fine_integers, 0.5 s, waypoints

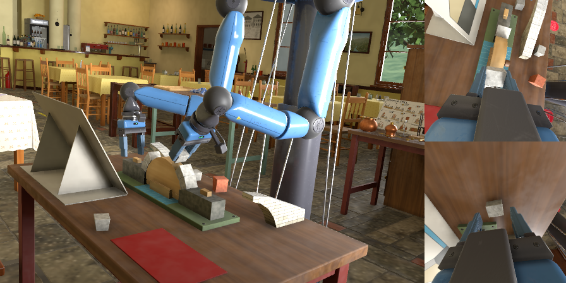R 359 -382 859, -1 14 -99, -99 -10 0, 64. L 427 9 950, 0 -64 -77, -100 -5 4, 39. Base. Camera 1118 947 1227, -64 -74 -20, -77 64 8
35862,-38230,85905,-22611,20351,1590,6419,42651,912,95024,18722,-17563,6363,3918,0,0,0

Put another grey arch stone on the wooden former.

35886,-38241,85911,-22604,20362,1583,6419,42446,991,94225,18189,-18095,6598,2820,17,-13,0
